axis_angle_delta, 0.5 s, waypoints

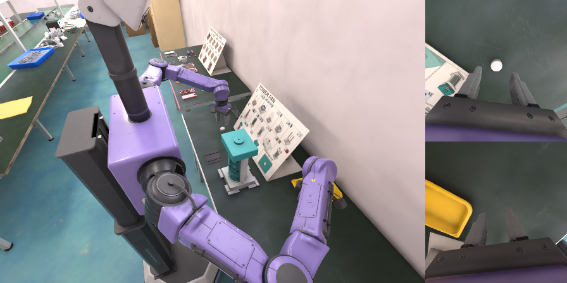R 501 -269 103, 0 -1 -100, -83 -55 0, 38. L 430 360 66, 0 -1 -100, -50 86 0, 55. Base. Camera 113 -530 812, 19 70 -69, 94 -33 -7

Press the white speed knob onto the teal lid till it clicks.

right position: 0.0 0.0 0.0
left position: -0.2 -0.1 -5.1; rotation: 0.47 -0.32 0.83 0.1; gripper: 4.8
base: 0.0 0.0 0.0
